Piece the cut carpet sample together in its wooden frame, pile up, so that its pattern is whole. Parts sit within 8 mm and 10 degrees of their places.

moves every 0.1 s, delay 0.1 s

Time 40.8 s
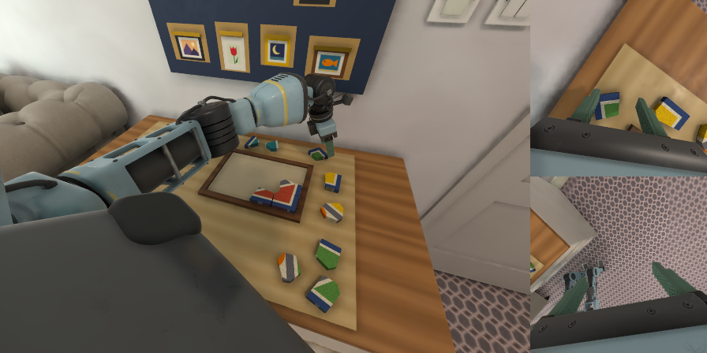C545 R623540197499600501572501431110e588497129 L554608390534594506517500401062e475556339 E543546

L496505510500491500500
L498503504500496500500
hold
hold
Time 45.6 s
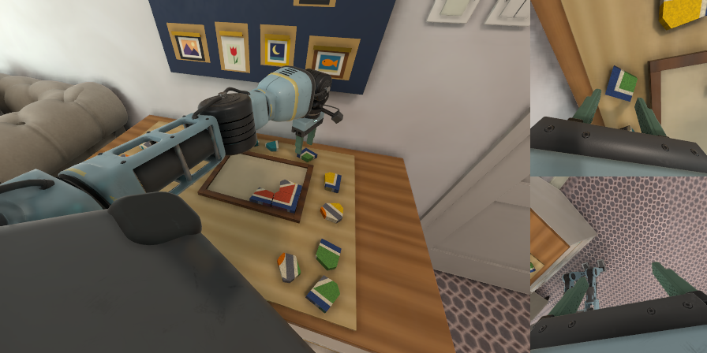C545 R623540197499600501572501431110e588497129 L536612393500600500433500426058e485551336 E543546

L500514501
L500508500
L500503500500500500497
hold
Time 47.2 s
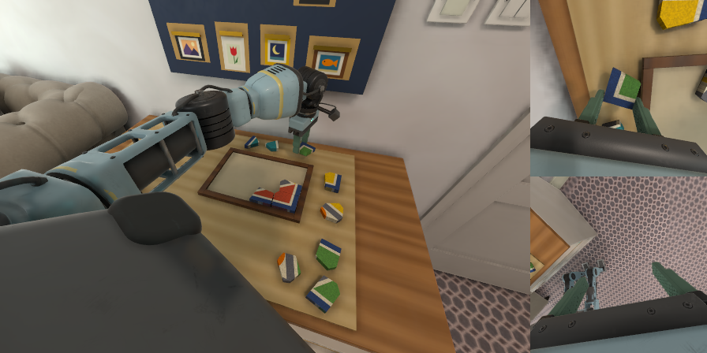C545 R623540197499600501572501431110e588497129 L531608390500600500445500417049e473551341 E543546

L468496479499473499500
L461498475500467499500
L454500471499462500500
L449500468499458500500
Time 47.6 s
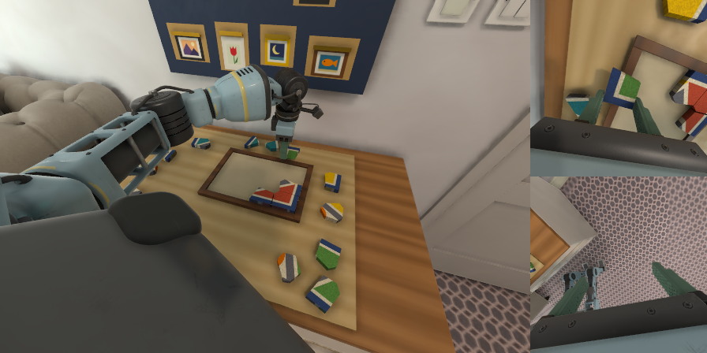C545 R623540197499600501572501431110e588497129 L515607380500600501485501401048e450554345 E543546

L447500466499455499500
L445501464499453499500
L443501463499451500500
L443501464499451500500
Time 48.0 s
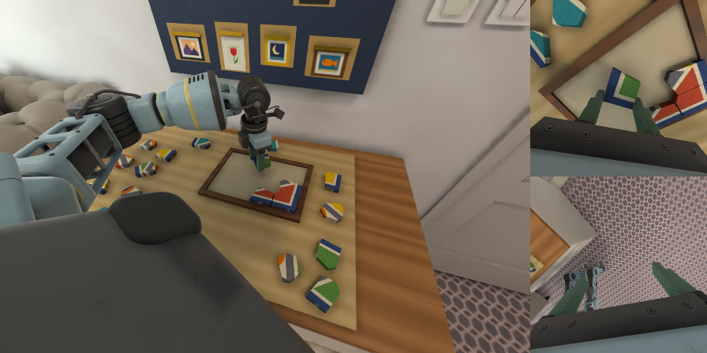C545 R623540197499600501572501431110e588497129 L492607366500600501550501413049e422554343 E543546

L443502465499452499500
L451504469499459499500
L463505476498468500500
L476505484499479500500
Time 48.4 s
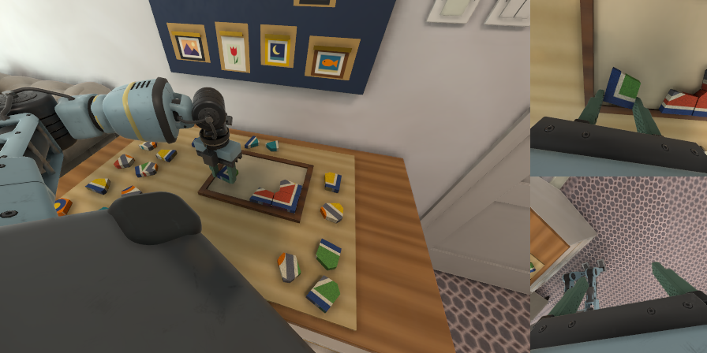C545 R623540197499600501572501431110e588497129 L468608351500600501594500465049e394546330 E543546

L487504492499488500500
L495502497
hold
L500500500500500500500
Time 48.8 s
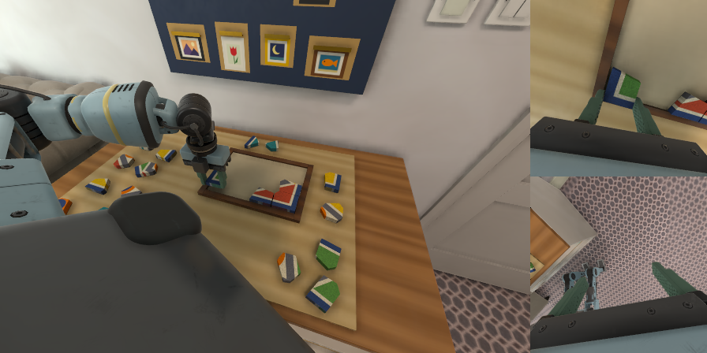C545 R623540197499600501572501431110e588497129 L464609349500600500597500475049e391545327 E543546

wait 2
L499502500
L499504500500499500500
L499506500
L499507500
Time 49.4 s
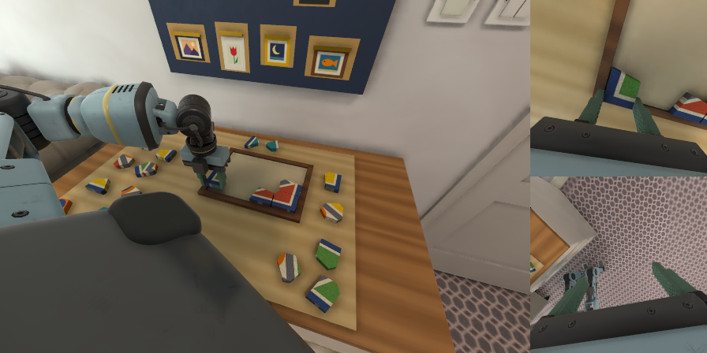C545 R623540197499600501572501431110e588497129 L464610349500600500597500476049e391545327 E543546

L500507500
L500507500
L499506499
L498503498
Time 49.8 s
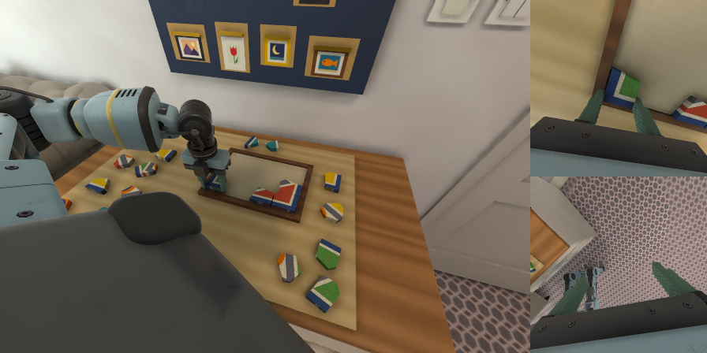C545 R623540197499600501572501431110e588497129 L464613349500600500597500476049e391545327 E543546

L498501499
hold
hold
L500500500500500500505
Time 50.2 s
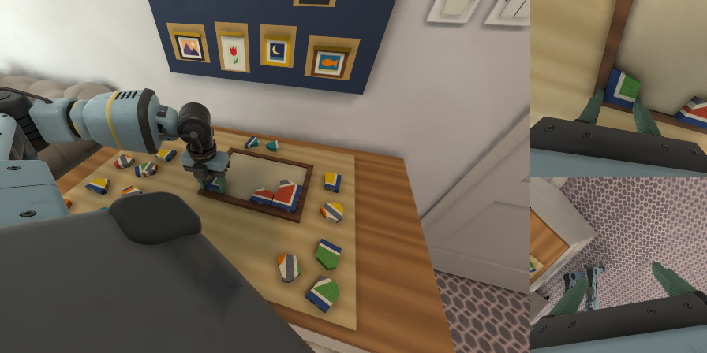C545 R623540197499600501572501431110e588497129 L463614349500600500597500476049e390545327 E543546

hold
hold
hold
L500499500
L500493500
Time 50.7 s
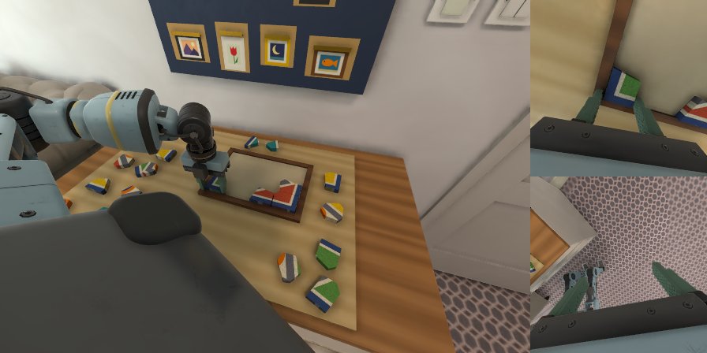C545 R623540197499600501572501431110e588497129 L463614349500600500597500476054e390545327 E543546

L500484499500500500526
L502481497500505500500
L506483496500512500500
L513489492500522501500
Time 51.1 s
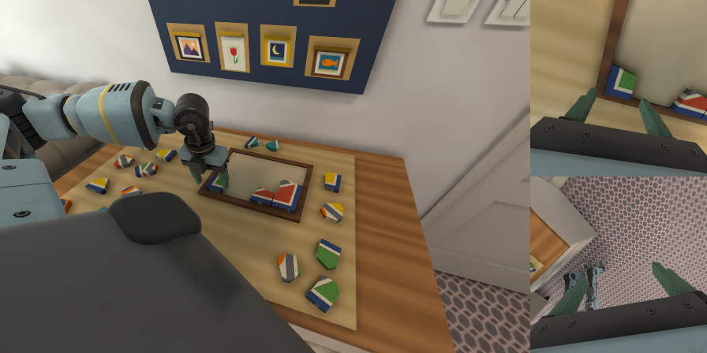C545 R623540197499600501572501431110e588497129 L464608348500600500596500471079e390544326 E543546

L519496488500531501500
L524500484500539500500
L527501482500545500500e522507515
L529500481500549500500e526508516
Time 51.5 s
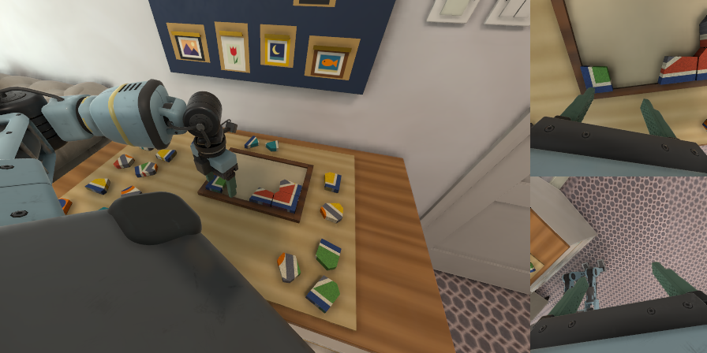C545 R623540197499600501572501431110e588497129 L472606342500600500571500429080e395547330 E543546

L530499481500550500500
L529501480500550500500
L529500481501549500500
L529500481500549500500
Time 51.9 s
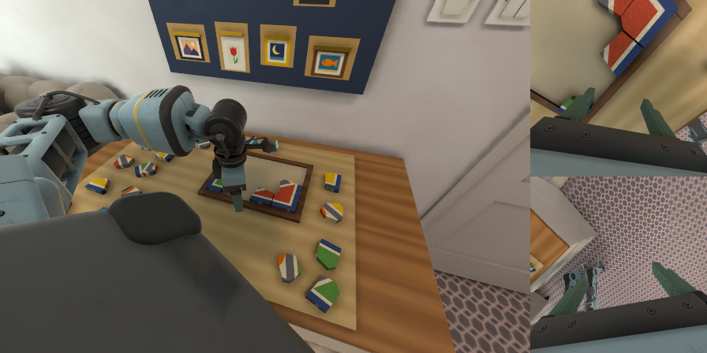C545 R623540197499600501572501431110e588497129 L485606334500600500505500400080e406551337 E543546

L529500481500549501500e533506513
L529500481500549500500e534506511
L529500481500549500500e535508509
L528500482500548500500e535508507
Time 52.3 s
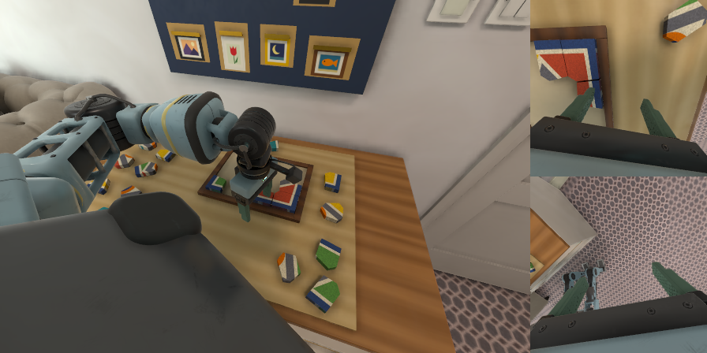C545 R623540197499600501572501431110e588497129 L497606325500600500436500423080e420555342 E543546

L528500482501548500500e535504506
L528500481500549500500e535503505
L529500481500550500500e537503503
L529500481500549500500e536502502
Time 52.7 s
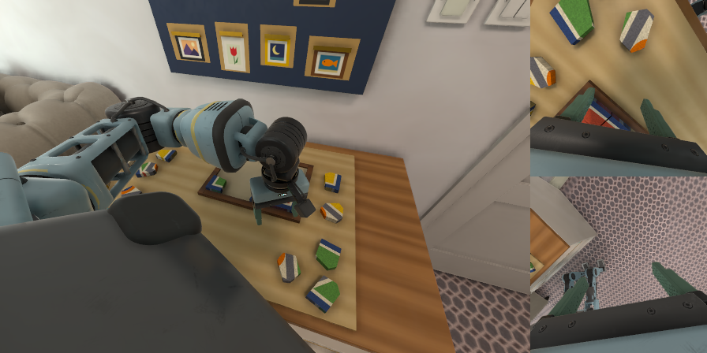C545 R623540197499600500572501431110e588497129 L510606317500600500401500485080e436557345 E543546

L529500481500549500500
L529500481500549500500
L529500481500549500500
L529501481501549500500
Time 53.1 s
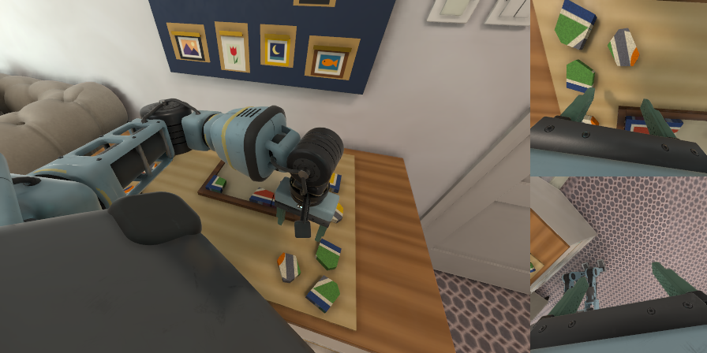C545 R623540197499600501572501431110e588497129 L522606309500600500416500555080e452558345 E543546

L527503481501547500500
L524505484500541500500
L519507488500533500500
L512507492500521500500
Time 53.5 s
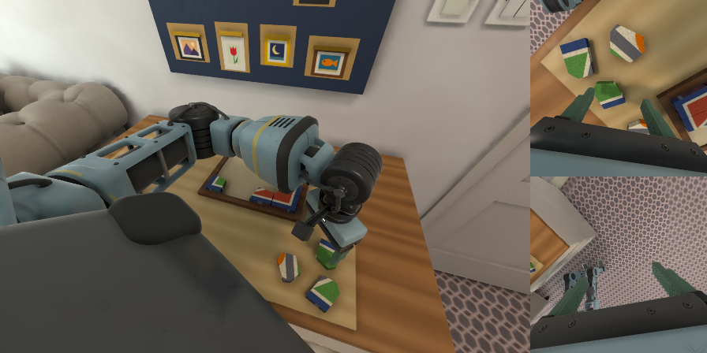C545 R623540197499600501572501431110e588497129 L533607302500600500466500594080e466558342 E543546

L506505495500511500500
L502503498500505500500
L501501500
hold
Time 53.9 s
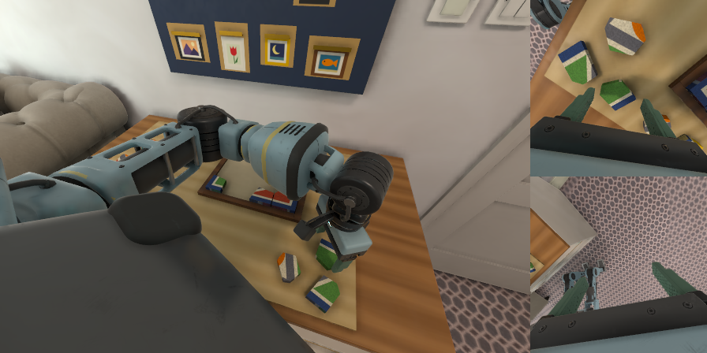C545 R623540197499600501572501431110e588497129 L535609300500600500482500598080e470559340 E543546

hold
L499508500
L499515500500500500497
L499517501
L500514501
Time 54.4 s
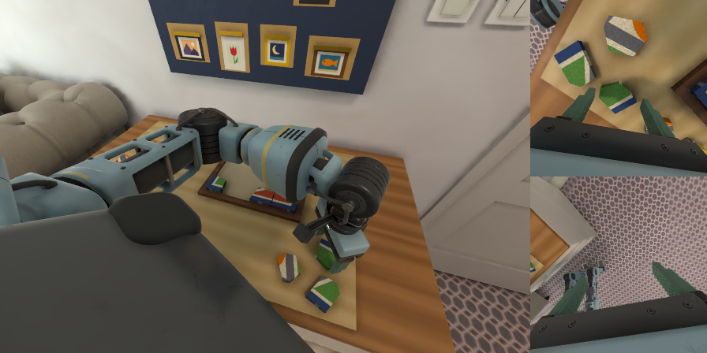C545 R623540197499600501572501431110e588497129 L535612300499600500482500598077e470561340 E543546

L500509500
L500503500500500499497
L500500500500500499496
L500500500500500500497
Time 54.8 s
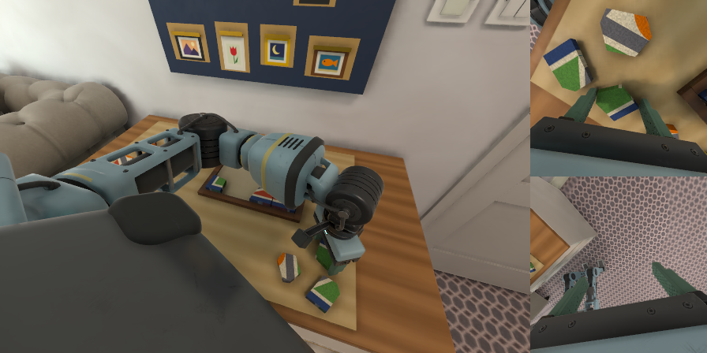C545 R623540197499600501572501431110e588497129 L535616300500600500482500598074e469563340 E543546

hold
L500499500500500500497
L500492500
L499485500500499500500
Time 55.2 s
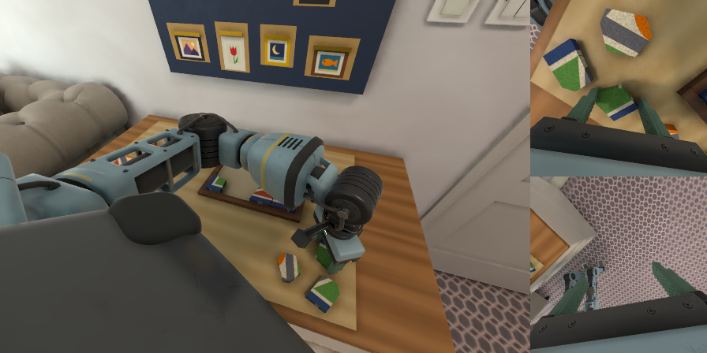C545 R623540197499600501572501431110e588497129 L535616300500600500482500598069e469563340 E543546

L496480503500494500500
L493480507500487500500e492488505
L487485511500478500500e485490506
L481491515500469500500
